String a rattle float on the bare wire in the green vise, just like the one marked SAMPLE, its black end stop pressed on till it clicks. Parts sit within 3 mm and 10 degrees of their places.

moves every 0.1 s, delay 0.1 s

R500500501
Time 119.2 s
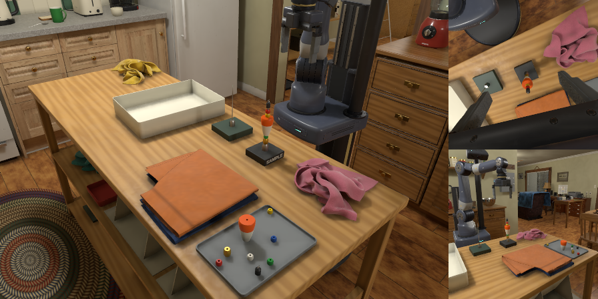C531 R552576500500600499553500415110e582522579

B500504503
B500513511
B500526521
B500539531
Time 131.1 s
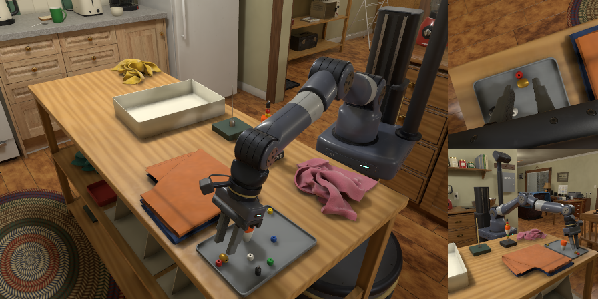C531 R499646382473594479438500578032e566579461

hold
hold
R501508501
R501517501
R501518501
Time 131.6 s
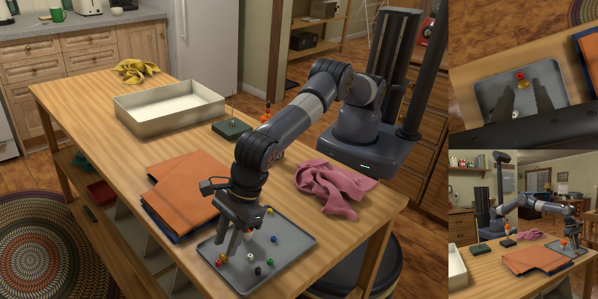C531 R499648382473594479438500579032e566579460

R501513501
R500506501
R500501501
hold
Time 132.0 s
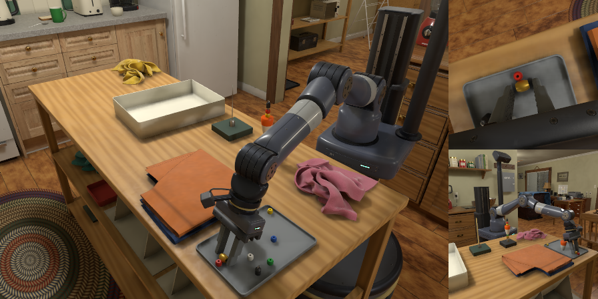C531 R500653382473594479438500579032e565581460

hold
R501499501500500500479
hold
hold
hold
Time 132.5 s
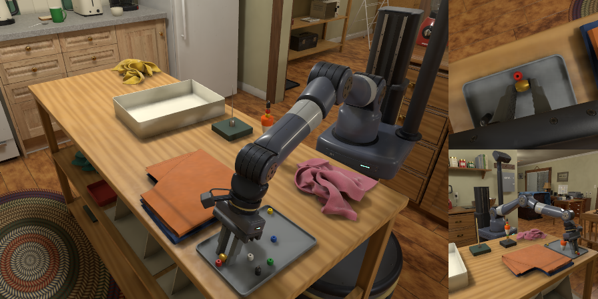C531 R500653382473594479438500579020e565580460

hold
hold
R500493501
R500483501
R503472501500502500500
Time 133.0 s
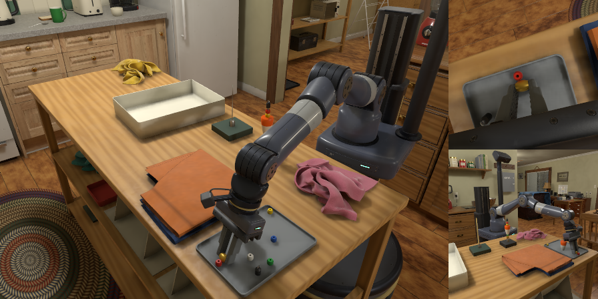C531 R500651382473594479438500579020e566579460

R508463502500504500500
R519465503500507500500
R534475504500509500500
R545486507500509500500
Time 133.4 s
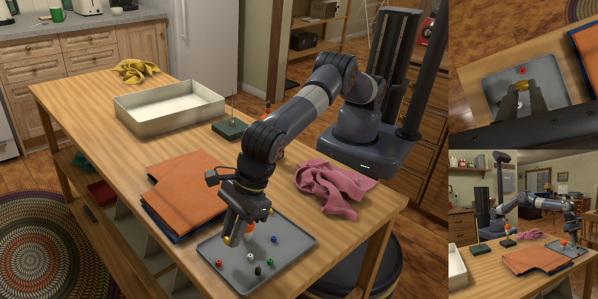C531 R505638382471594481445500583020e572568462

R547493511500510500500
R546497516500510500500
R545501520501510500500
R543506523500510499500
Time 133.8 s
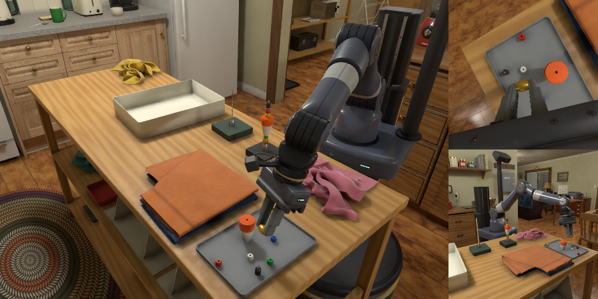C531 R526635388468594485458500591020e585553467

R538515524500509499500
R528525520500508500500
R516532512501506500500
R506532505
